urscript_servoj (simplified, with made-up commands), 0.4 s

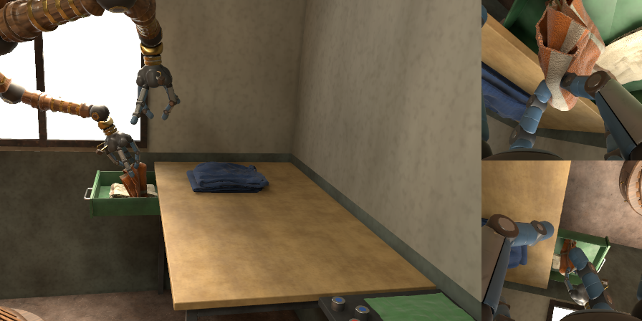R joints 78 107 -96 126 95 -69 -62, 563 -388 1199, 13 1 -99, -34 94 -4, 35, tips 0 -27 179, 144 0 160, 0 27 179, -145 0 159. L joints 38 54 -99 95 39 -60 31, 733 10 879, 40 -27 -87, -72 50 -48, 4, tips 0 6 178, 116 0 177, 10 -18 179, -115 0 177. Torso joints 474. Base. Camera -447 -1671 1484, 73 63 -26, 67 -74 7
right: servoj([1.3534, 1.8727, -1.6770, 2.2035, 1.6555, -1.2107, -1.0755])
right: rq_move(209)
right: set_thumb([0.000, -0.027, 0.179])
right: set_index([0.144, 0.000, 0.160])
right: set_middle([0.000, 0.027, 0.179])
right: set_ring([-0.145, 0.000, 0.159])
left: servoj([0.6672, 0.9500, -1.7301, 1.6563, 0.6796, -1.0436, 0.5346])
left: rq_move(250)
left: set_thumb([0.000, 0.006, 0.178])
left: set_index([0.116, 0.000, 0.177])
left: set_middle([0.010, -0.018, 0.179])
left: set_ring([-0.115, 0.000, 0.177])
set_torso([0.474])
set_base([0.000, 0.000, 0.0000])

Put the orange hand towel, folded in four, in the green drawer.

right: set_thumb([0.000, -0.028, 0.179])
right: set_index([0.147, 0.000, 0.156])
right: set_ring([-0.146, 0.000, 0.158])
left: servoj([0.6899, 0.9351, -1.7437, 1.6657, 0.6555, -1.0236, 0.5344])
left: rq_move(255)
left: set_thumb([0.000, -0.007, 0.170])
left: set_index([0.115, 0.000, 0.177])
left: set_middle([0.000, 0.003, 0.167])
set_base([0.000, 0.000, 0.0004])
